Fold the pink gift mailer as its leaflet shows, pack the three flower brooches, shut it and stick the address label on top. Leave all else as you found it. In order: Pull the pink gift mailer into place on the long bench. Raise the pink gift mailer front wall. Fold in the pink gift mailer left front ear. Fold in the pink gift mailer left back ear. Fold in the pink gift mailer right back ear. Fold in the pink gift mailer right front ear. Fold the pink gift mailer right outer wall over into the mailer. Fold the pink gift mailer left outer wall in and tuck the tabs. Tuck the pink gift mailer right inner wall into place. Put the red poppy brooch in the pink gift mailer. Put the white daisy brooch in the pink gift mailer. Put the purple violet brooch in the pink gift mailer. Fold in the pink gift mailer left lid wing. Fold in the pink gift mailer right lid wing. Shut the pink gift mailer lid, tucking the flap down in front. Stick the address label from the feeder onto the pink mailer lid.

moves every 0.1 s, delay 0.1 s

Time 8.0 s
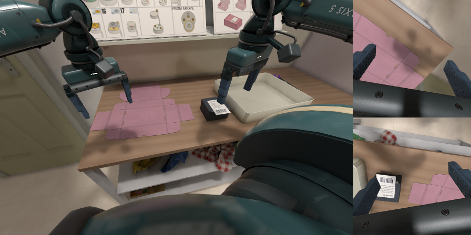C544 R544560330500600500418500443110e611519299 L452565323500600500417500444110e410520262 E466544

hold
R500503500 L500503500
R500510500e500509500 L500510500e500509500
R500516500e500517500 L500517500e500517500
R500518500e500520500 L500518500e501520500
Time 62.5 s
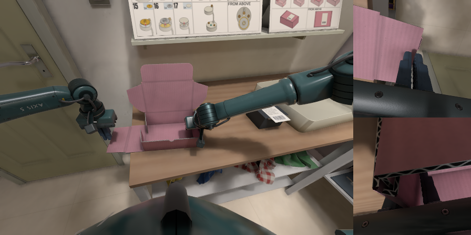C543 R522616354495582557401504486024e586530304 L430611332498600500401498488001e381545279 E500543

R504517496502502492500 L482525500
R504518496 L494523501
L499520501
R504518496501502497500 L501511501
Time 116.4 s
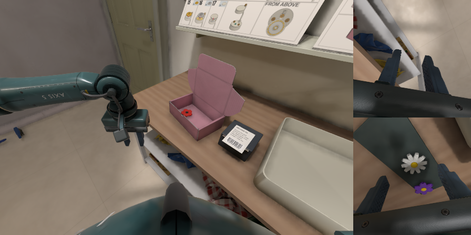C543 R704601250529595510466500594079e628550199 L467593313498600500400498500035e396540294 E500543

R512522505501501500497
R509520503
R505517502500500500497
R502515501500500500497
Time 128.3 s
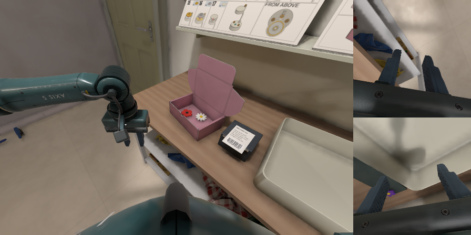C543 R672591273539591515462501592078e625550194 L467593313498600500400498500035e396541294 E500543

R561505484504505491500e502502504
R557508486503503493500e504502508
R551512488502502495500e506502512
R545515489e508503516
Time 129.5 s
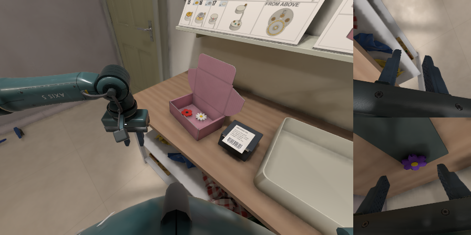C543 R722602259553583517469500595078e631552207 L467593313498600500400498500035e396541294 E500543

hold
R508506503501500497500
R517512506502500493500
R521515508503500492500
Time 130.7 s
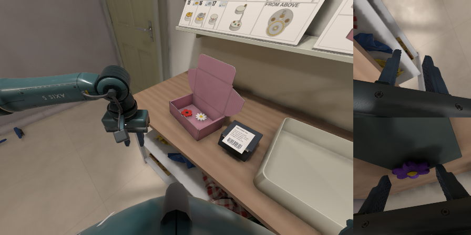C543 R734615263564574521469500595072e634554220 L467593313498600500400498500035e396541294 E500543

R500500500499500500497
hold
R500500500500500500497
hold
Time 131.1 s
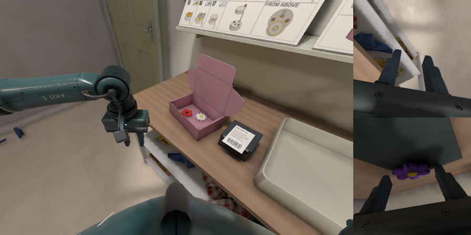C543 R734615263564574521469500595069e634553220 L467593313498600500400498500035e396541294 E500543

R500500500500500500497
hold
R500500500500500500497
hold
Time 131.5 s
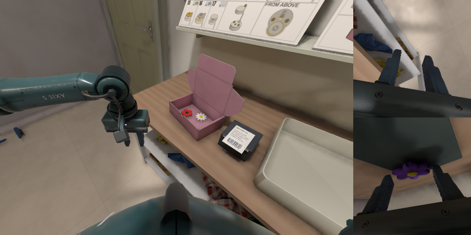C543 R734615263564574521469500595063e634553220 L467593313498600500400498500035e396541294 E500543

R500500500500500500497
hold
R500500500500500500497
hold
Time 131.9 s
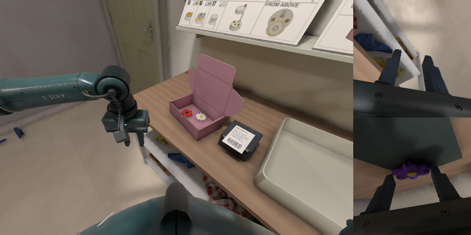C543 R734615263564574521469500595057e634553220 L467593313498600500400498500035e396541294 E500543

R500500500500500500497
hold
R500500500500500500497
hold
R500500500500500500497
hold
R500500500500500500497
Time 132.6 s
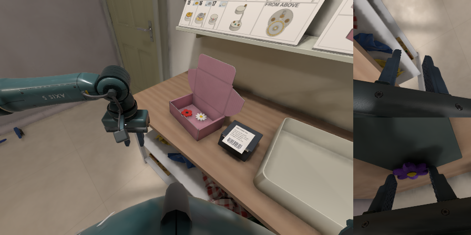C543 R734615263564574521469500595052e634553220 L467593313498600500400498500035e396541294 E500543

hold
R500500500500500500497
R499498500500500500497
R495489499
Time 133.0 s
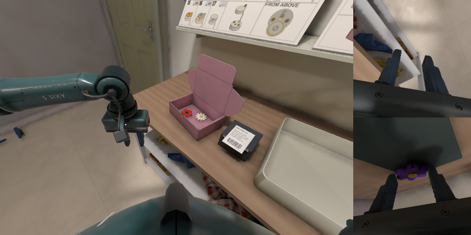C543 R734615263564574521469500595049e634553220 L467593313498600500400498500035e396541294 E500543

R490478498e495499477
R480470499500500501497e493499469
R471468502e490496465
R464468505500500500497e488497466
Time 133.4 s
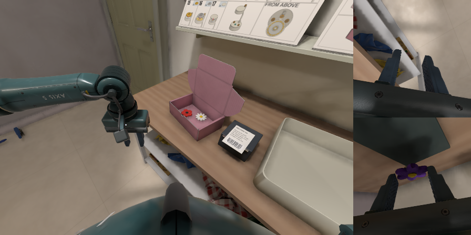C543 R728605263563575521469500595048e632553211 L467593313498600500400498500035e396541294 E500543

R458470508e488498470
R451476510499500502500e489497475
R446481512498499504497e490495479
R440488515497497507500e493496486
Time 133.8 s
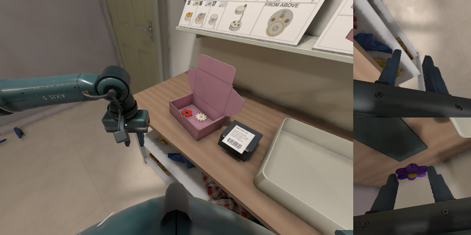C543 R708593266562576520469501595047e627551198 L467593313498600500400498500035e396541294 E500543

R435495516496496511500e496496492
R433499517495495513500e498498496
R432500518495495513497e501497501
R431500518495495513500e504496507
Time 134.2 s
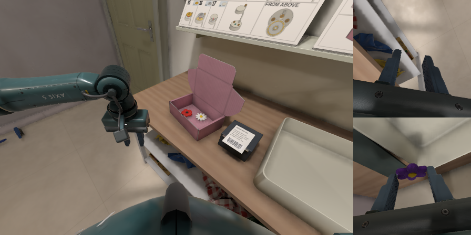C543 R681590273550585519463501593047e625550193 L467593313498600500400498500035e396541294 E500543

R430500518495495513500e506497511
R431500518495495513500e508498515
R431500518495495513500e510497520
R431500519495494512500e511498524
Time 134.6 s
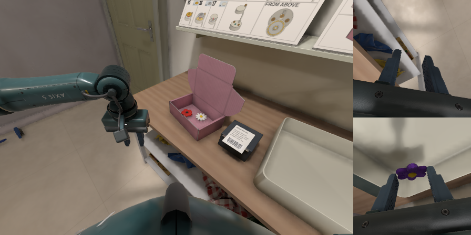C543 R651589280533593515457501590046e627548197 L467593313498600500400498500035e396541294 E500543

R432500521496494510500e513498529
R433501523497494508500e514495536
R433502524497494506500e514495543
R434500525498494504500e512492552
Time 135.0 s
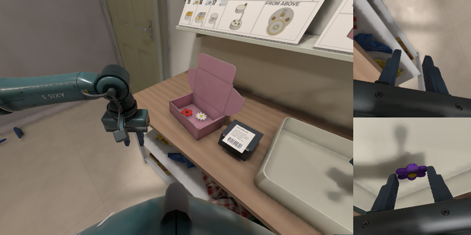C543 R623588289521597512449500586046e632546209 L467592313498600500400498500035e396540294 E500543

R436501526499494503500
R436502527499493502500
R436502527500493501500
R437501527500494501500
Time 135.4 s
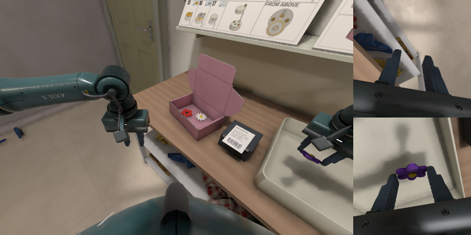C543 R595589300518598512441501581046e636543234 L467593313498600500400498500035e396541294 E500543

R438500527500494501500e481487573
R438501527500493501500e473488571
R438500527500493501500e466491567
R439501528500494501500e460495562
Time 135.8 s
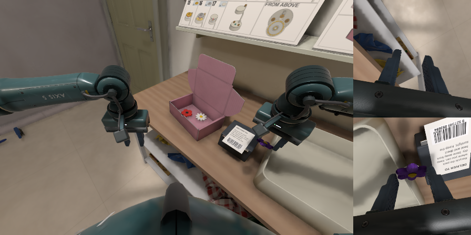C543 R568589312516598514434500575046e628538266 L467593313498600500400498500035e396541294 E500543

R442501530500494500500e456495555
R446501534500494500500
R452500538501494501500
R459500543501494501500
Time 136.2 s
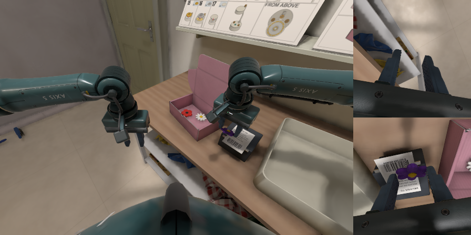C543 R543589325515598514427501569046e609536291 L467593313498600500400498500035e396541294 E500543

R464501546500494501500
R468503548500494500500
R473508546501495500500
R486521536
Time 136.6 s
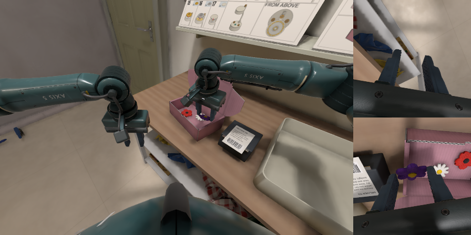C543 R528590345513598515422501562046e591537303 L467593313498600500400498500035e396541294 E500543

R498534524501498500500
R506542516
R509542511
R508535507
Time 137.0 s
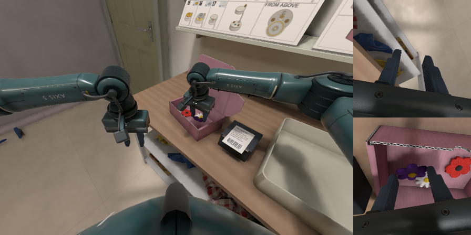C543 R526605354513598516420501561046e583543306 L467593313498600500400498500035e396541294 E500543

R505526504
R502518502
R501513500
R500507500
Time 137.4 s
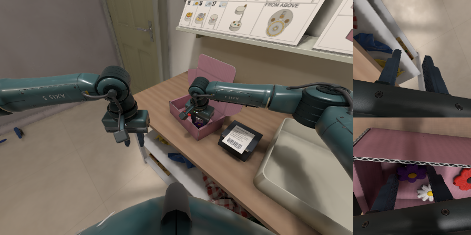C543 R528616356513598517420500561047e583549306 L467593313498600500400498500035e396541294 E500543

hold
hold
R499501502500500500511
R498501503
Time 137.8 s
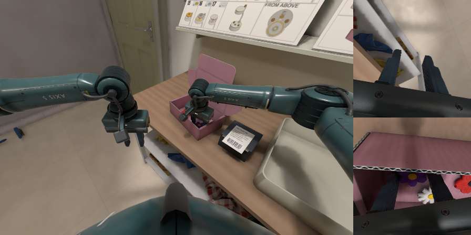C543 R528617356513598517420500561046e583550306 L467593313498600500400498500035e396541294 E500543

hold
R499498500
R498486498
R496472496
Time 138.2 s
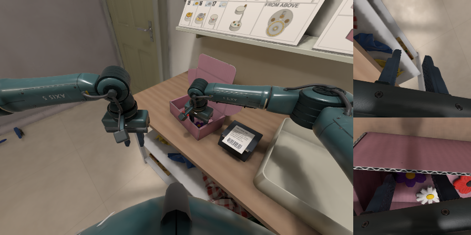C543 R527616356513598517420500561057e582550306 L467593313498600500400498500035e396541294 E500543

R494461495
R493455492499501501500
R493453485498503502500
R494455475497507503497
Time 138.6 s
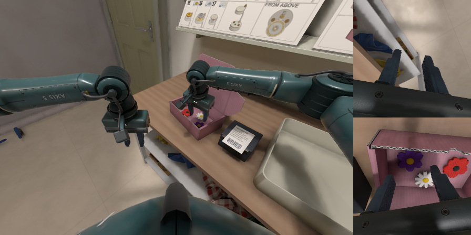C543 R524599353512598516421500561057e583543307 L467593313498600500400498500035e396541294 E500543

R496460462495512505500
R498464452494515507497e517484492
R499468450493516507500e518486491
R499472454493515506500e514488492
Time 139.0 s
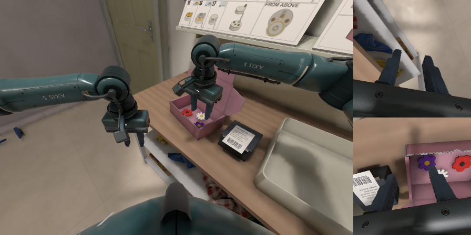C543 R523581336506600508433498575051e588535304 L467593313498600500400498500035e396541294 E500543

R498479465495511505500
R499486476496508504500
R500493487
hold
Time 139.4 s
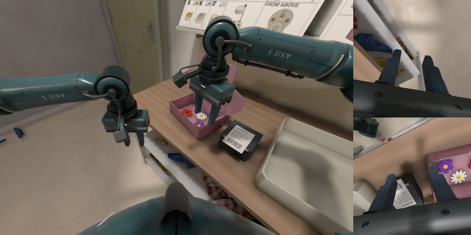C543 R523573322500600501446499584051e594531301 L467593313498600500400498500035e396541294 E500543

hold
hold
hold
B501502497
B502506493
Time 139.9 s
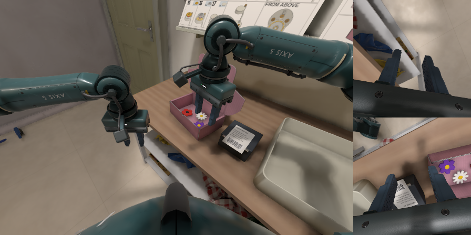C543 R523573322500600500446500584051e594531301 L467593313498600500400498500035e396541294 E500543

R499500500 B502509490
B503511487
B504513484
B505516481
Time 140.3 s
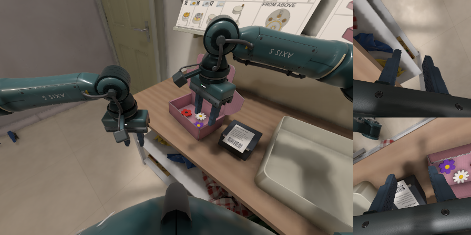C543 R522573322500600500446500584051e594531301 L467593313498600500400498500035e396541293 E500543

B506519478
B507521475
B507523472
B508525469
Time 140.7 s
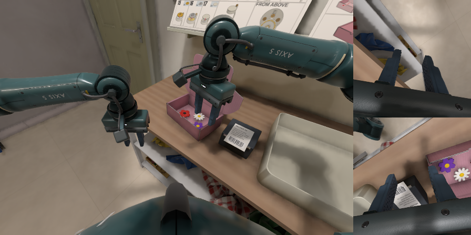C543 R522573322500600500446500584051e594531301 L467593313498600500400498500035e396541292 E500543

R500500500 B509527467
B509529465
B510531463
B511533460
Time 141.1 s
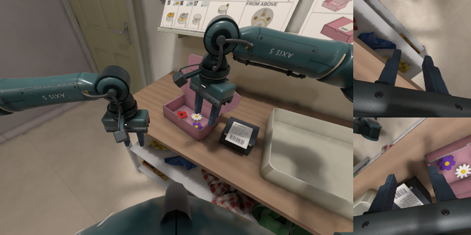C543 R522573322500600500446500584051e594531302 L467593313498600500400498500035e396541292 E500543

B511535458
B511535457
B512536456
B513537455
